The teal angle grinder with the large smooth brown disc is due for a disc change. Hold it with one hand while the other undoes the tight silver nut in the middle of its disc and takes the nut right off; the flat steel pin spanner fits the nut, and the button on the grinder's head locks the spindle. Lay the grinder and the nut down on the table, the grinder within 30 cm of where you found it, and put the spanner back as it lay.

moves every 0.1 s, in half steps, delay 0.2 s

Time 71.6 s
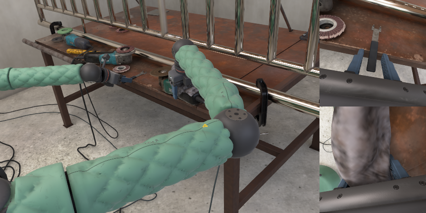C532 R508670536494597524590495544064e532621398 L445675595559556558569500428040e287637551

L497494494474500527500
L497494494474500527500
L498496495475500525500
L497496496475500525500
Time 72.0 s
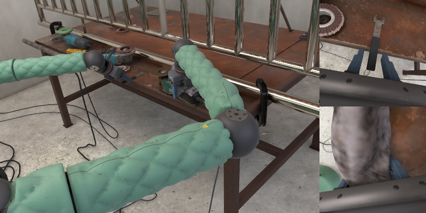C532 R508670536494597524590495544064e532621398 L445674594547576545569500428040e294633554

L499498497474500527500e562488515
L501498498476500528500
L503498499477500526500
L501500498475500525500
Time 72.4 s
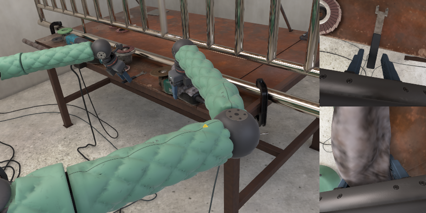C532 R508670536494597524590495544064e532621398 L444675594530591528569500428040e305629557

L501500498475500525500
L501500498477500526500
L500498500481498524500
L501496498484500517500
